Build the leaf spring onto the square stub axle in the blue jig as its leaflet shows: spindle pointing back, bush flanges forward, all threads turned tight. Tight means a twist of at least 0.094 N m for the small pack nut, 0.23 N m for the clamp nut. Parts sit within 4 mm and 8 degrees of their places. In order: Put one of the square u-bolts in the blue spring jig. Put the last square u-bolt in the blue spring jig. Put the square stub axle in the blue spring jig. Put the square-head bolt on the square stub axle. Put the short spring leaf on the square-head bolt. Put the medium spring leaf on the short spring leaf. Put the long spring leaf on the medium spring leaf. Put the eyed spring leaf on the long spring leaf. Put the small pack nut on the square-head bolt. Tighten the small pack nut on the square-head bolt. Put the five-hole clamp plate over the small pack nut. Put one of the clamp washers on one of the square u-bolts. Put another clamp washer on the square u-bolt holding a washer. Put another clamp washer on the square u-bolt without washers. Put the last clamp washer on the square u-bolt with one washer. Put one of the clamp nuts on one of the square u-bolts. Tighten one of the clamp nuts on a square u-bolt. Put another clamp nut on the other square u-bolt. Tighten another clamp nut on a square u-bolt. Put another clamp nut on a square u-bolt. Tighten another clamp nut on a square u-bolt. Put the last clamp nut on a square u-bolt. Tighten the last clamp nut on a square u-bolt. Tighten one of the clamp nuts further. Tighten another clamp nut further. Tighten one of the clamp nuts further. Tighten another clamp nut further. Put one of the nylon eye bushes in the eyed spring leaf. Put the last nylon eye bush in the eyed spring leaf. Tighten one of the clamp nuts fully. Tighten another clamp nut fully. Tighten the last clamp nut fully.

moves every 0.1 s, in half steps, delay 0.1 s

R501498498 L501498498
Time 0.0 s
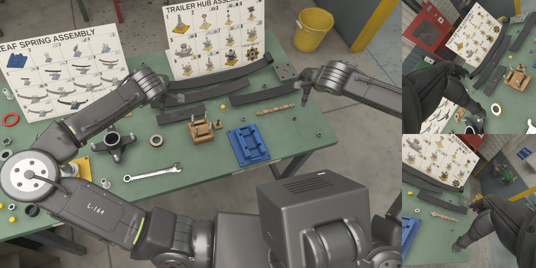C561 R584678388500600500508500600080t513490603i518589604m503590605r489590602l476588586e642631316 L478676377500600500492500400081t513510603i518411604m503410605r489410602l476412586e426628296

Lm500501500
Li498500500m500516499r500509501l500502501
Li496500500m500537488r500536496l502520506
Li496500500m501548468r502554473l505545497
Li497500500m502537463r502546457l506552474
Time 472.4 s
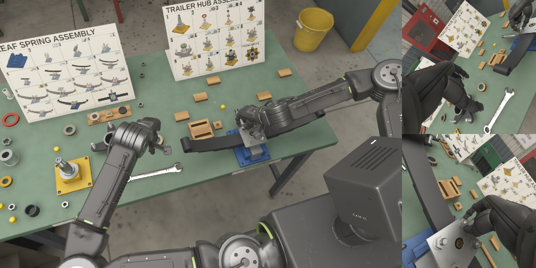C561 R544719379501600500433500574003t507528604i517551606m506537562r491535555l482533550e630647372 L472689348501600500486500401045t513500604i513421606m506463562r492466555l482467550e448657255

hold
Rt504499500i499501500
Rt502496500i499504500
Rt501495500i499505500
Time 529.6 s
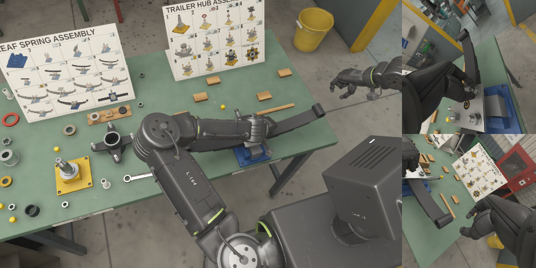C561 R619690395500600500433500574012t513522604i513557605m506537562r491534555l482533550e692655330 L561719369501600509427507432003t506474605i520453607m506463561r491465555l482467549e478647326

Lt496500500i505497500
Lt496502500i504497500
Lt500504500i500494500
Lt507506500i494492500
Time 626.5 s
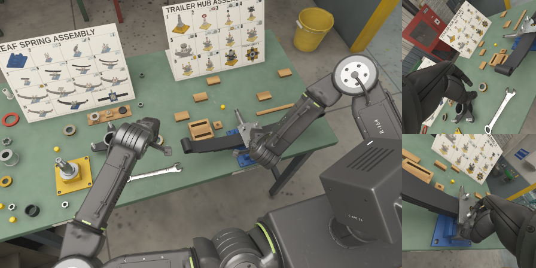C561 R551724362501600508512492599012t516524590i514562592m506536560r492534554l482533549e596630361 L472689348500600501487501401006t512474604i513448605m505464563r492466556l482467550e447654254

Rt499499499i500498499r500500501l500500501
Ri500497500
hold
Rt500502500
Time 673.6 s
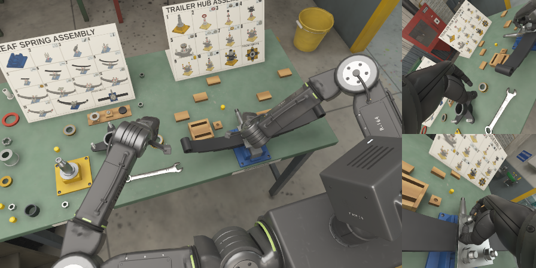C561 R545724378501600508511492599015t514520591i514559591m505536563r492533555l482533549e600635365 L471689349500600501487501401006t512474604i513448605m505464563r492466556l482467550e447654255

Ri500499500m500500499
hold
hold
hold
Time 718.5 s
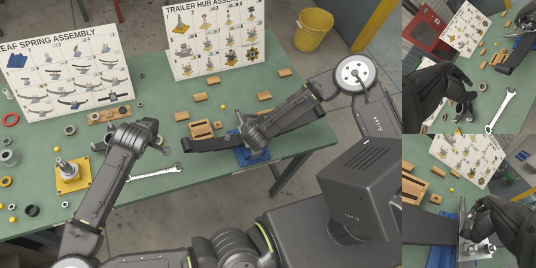C561 R546724376501600508512492599011t516525590i515561592m505536561r491534554l482533549e601635365 L472689348500600501487501401006t512474604i513448605m505464563r492466556l482467550e447654255

Ri500497500r500500501
hold
Rt499500500
Ri500498500
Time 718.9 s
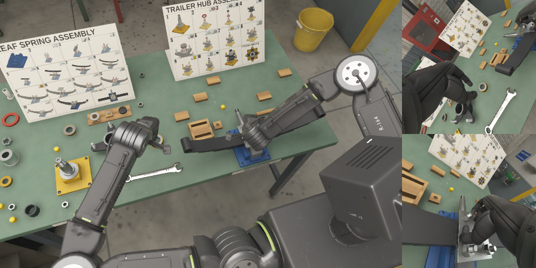C561 R546724377502600508512492599015t514520591i514559592m505537563r491534555l482533550e600635365 L471690349500600500487500401006t512474604i513448605m505464563r492466556l482467550e447654255

hold
hold
Rt500501500i500498500
hold
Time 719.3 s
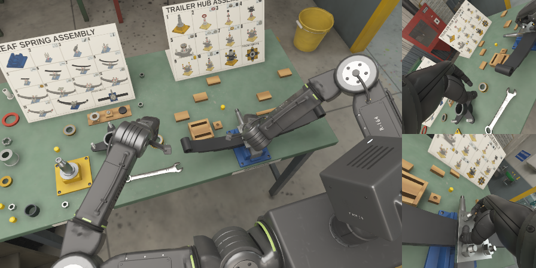C561 R546724377501600508512492599014t514520591i514558592m505537563r491534555l482533550e600635365 L471689349500600501487500401006t512474604i513448605m505464563r492466556l482467550e447654255

hold
Ri500498499
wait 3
R501500498500484500500
R500498500500470500500
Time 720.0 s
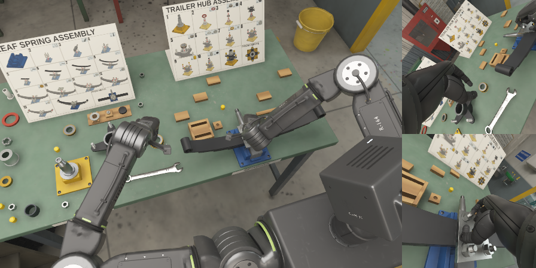C561 R546724377501600508511492599013t514522591i514558592m505537563r491534555l482533550e600635365 L471689349500600501487501401006t512474604i513448605m505464563r492466556l482467550e447654255

R499498502499460502500
R497498501499456502500t500499500e539500510
R497498501499456502500e546510514
R497498501500456500500e555522519
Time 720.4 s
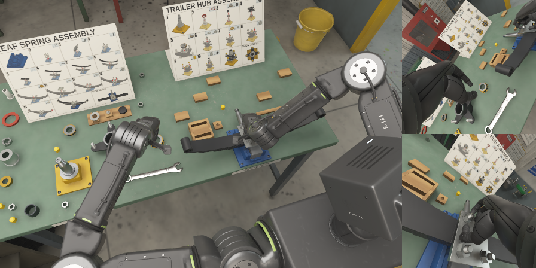C561 R546724378499600508488492599013t515522591i514558592m505537563r491534555l482533550e605635366 L471689349500600501487501401006t512474604i513448605m505464563r492466556l482467550e447654255

R497498501500456500500e559528521
R499498502500456500500
R499498502499456502500i500498499
R497498503499458502500
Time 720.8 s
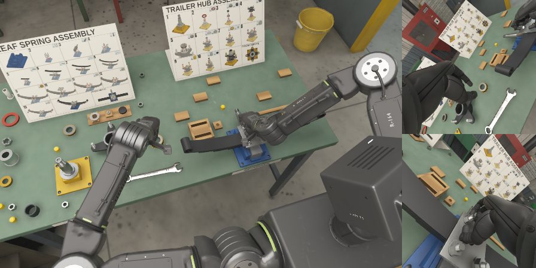C561 R545724378497600507462492592013t514521591i514557591m505536562r491534555l482533550e614638369 L472689349500600501487501401006t512474604i513448605m505464563r492466556l482467550e447654255

R497500501500470500500
R498500499
Ri500501501
hold
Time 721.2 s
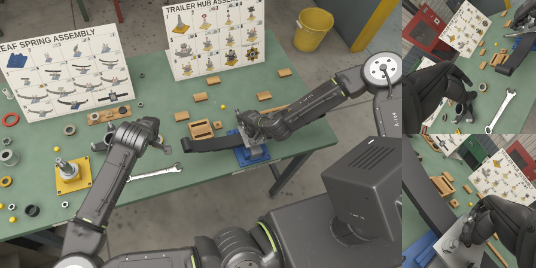C561 R545724379496600507447492585013t514521591i514556591m505536561r491534555l482533550e620638370 L472689349500600501487501401006t512474604i513448605m505464563r492466556l482467550e447654255

Rm500501502
Rt500505500i500495500m500500502
hold
Rm500500501
Rt500503500i500500499
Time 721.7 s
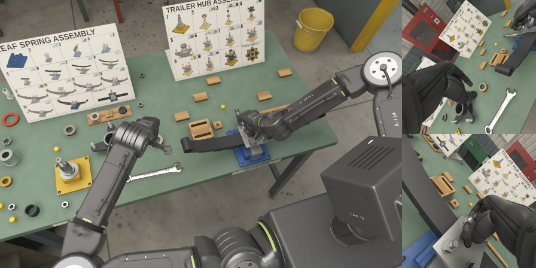C561 R545724379496600507447492585008t514525591i514554592m505536561r491534555l482533550e620638370 L471689349500600501487501401006t512474604i513448605m505464563r492466556l482467550e447654255

Ri500501500
hold
Rt500498500i500499500
Rt501508495i502490495m500501500r500500499
Rt502518489i504481488m500500498r500500497l501500498
Rt504524484i506476483m500500497
Ri505477484
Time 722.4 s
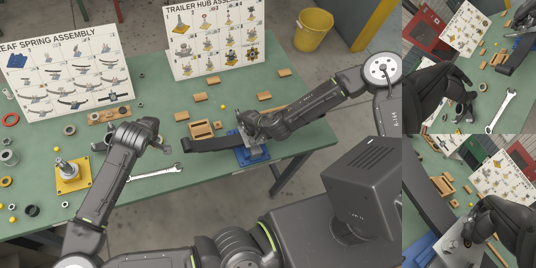C561 R545724379496600506447492585005t514527590i515553591m505537560r491534555l482533549e620638370 L471689349500600501487501401006t512474604i513448605m505464563r492466556l482467550e447654255

Rm500500497r500500498l501500498
Ri506477483r500500498
Rm500500497r500500498l500500498
Rr500500498l500500498
hold
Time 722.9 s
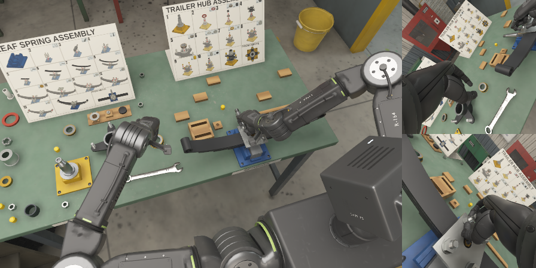C561 R545724379496600506447492585004t514528590i515553592m505536556r492534551l483533546e620638370 L471689349500600501487501401006t512474604i513448605m505464563r492466556l482467550e447654255

Rm500501498r500500498l500500498
hold
hold
hold
Rm500501499r500501499l500501499
hold
hold
hold
hold
Rr500501499l500501500
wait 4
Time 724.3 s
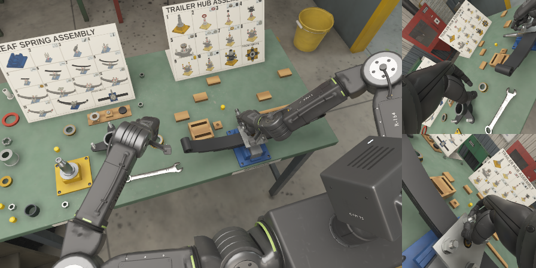C561 R545724379496600506447492584005t514528590i515553592m505538553r492535547l482535543e620638370 L471689349500600501487501401006t512474604i513448605m505464563r492466556l482467550e447654255

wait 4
R499502497499512502500
R499502497499522502500
R499502497499530502500e471506499
R499502497500534500500
R501502498502534501500
